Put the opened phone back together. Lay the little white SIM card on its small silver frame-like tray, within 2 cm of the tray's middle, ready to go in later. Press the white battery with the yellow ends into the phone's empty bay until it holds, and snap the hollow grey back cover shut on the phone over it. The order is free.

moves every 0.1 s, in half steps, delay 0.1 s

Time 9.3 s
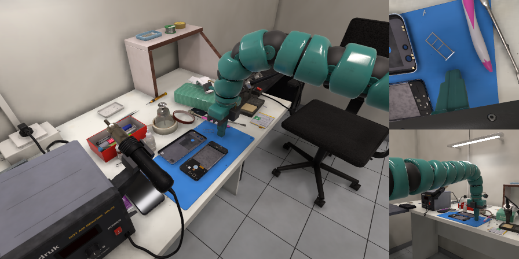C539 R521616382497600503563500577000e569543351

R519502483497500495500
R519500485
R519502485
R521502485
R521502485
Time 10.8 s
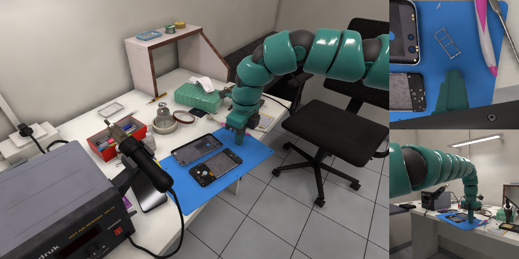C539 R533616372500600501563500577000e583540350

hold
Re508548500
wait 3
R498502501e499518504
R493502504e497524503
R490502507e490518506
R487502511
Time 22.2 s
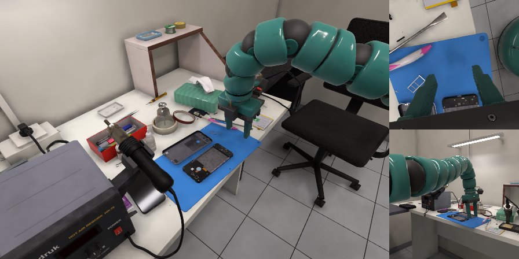C539 R532607375510599511574500432053e575541346

hold
R502498499500500500517
R507500504e507494506
R517500515
R529502529500502500500
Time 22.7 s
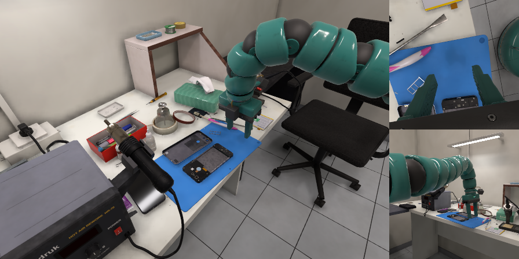C539 R533607376510599511574499432053e576541346

R542504541
R558506554499502502500
R562506559
R558504554500502500500e546488536
R548502545500502500500
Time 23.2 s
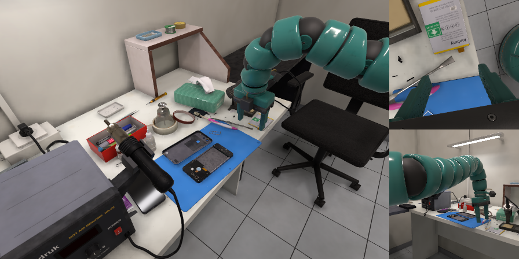C539 R546609389510599510573500431070e586542354

R535500531
R519500520
hold
hold
hold
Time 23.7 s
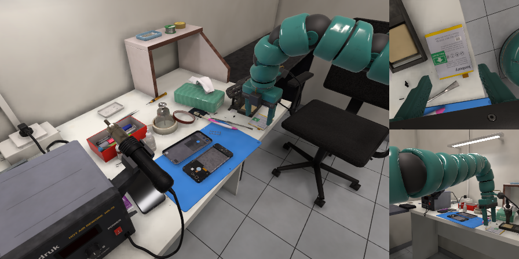C539 R552610395510599510572500431070e592541359

R502506501
R503514503502496501500
R505524504500492500500
R505528504500492500500
R504522501
R502512499500498500500
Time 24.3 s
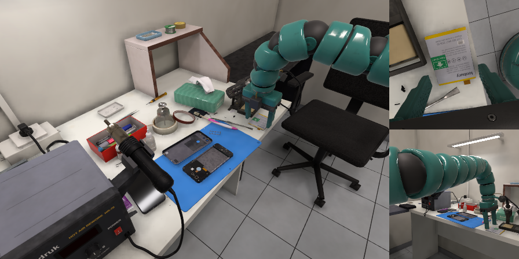C539 R553614397509599511575500434070e593543360

R501506496
hold
hold
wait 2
R498502499
R500504500
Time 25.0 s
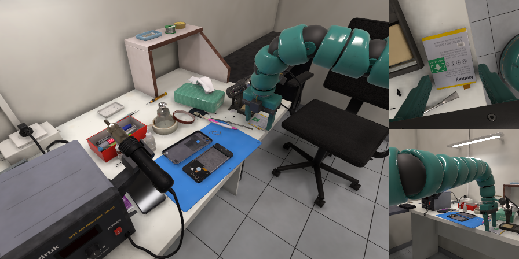C539 R554616396509599511576500435070e593544360

R501504498
R501504498
R499506498
R501498498
hold
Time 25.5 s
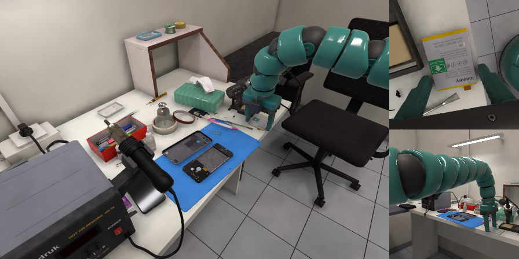C539 R554617397509599511576500435069e593544360

hold
hold
R499498498
hold
R499500498500500500481
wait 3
